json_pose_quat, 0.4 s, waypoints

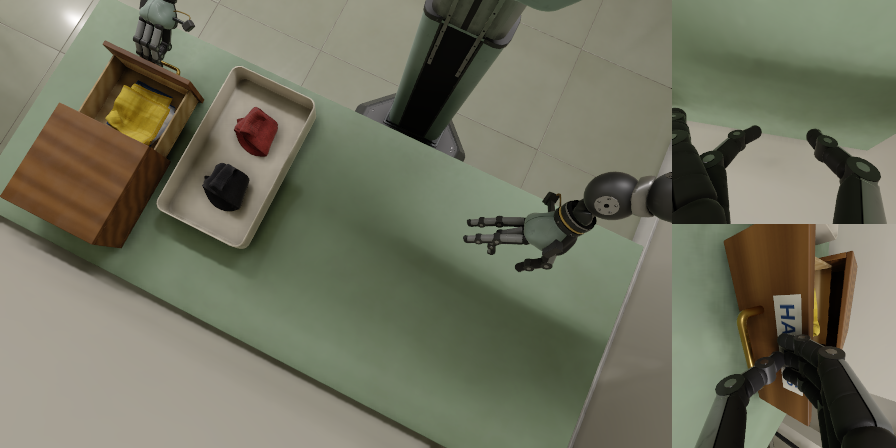R 337 -694 869, 84 0 -54, 54 1 84, 0, tips 0 -8 144, 23 2 146, 0 6 145, -23 4 146. L 425 296 1002, 49 -13 -86, 4 99 -13, 52, tips 0 36 145, 23 -102 129, 0 -34 147, -23 -103 129. Base. Camera 622 -5 1783, -12 -6 -99, -46 89 0
{"right": {"position": [0.337, -0.694, 0.869], "rotation": [0.340, 0.617, 0.622, 0.341], "gripper": 0.000, "thumb": [0.000, -0.008, 0.144], "index": [0.023, 0.002, 0.146], "middle": [0.000, 0.006, 0.145], "ring": [-0.023, 0.004, 0.146]}, "left": {"position": [0.425, 0.296, 1.002], "rotation": [0.254, 0.001, 0.965, -0.070], "gripper": 0.052, "thumb": [0.000, 0.036, 0.145], "index": [0.023, -0.102, 0.129], "middle": [0.000, -0.034, 0.147], "ring": [-0.023, -0.103, 0.129]}, "base": [0.000, 0.000, 0.000]}

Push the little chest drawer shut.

{"right": {"position": [0.372, -0.693, 0.868], "rotation": [0.340, 0.618, 0.621, 0.341], "thumb": [0.000, -0.006, 0.143], "index": [0.023, 0.003, 0.146], "middle": [0.000, 0.007, 0.146]}, "left": {"position": [0.426, 0.296, 1.002], "rotation": [0.254, 0.001, 0.965, -0.069], "gripper": 0.053, "middle": [0.000, -0.034, 0.146]}}
